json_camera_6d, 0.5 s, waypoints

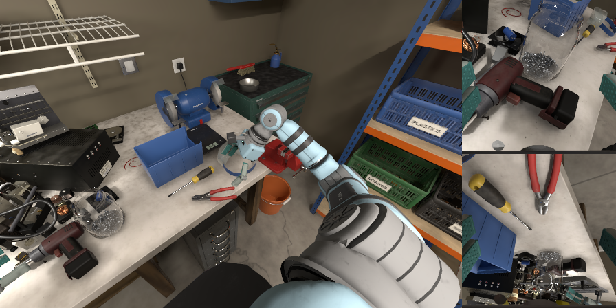R -4 50 637, -51 64 58, 19 74 -65, 120. L -519 253 454, 38 -39 84, 91 -2 -42, 120. Camera 629, 0 -73 -69
{"right": {"position": [-0.004, 0.050, 0.637], "rotation": [0.838, 0.220, 0.499, 0.192, 0.738, -0.647], "gripper": 0.120}, "left": {"position": [-0.519, 0.253, 0.454], "rotation": [-0.180, -0.920, -0.348, 0.906, -0.017, -0.422], "gripper": 0.120}}

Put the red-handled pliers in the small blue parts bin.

{"right": {"position": [-0.005, 0.069, 0.655], "rotation": [0.842, 0.216, 0.494, 0.192, 0.736, -0.649], "gripper": 0.097}, "left": {"position": [-0.518, 0.253, 0.454], "rotation": [-0.180, -0.920, -0.349, 0.906, -0.017, -0.422], "gripper": 0.120}}
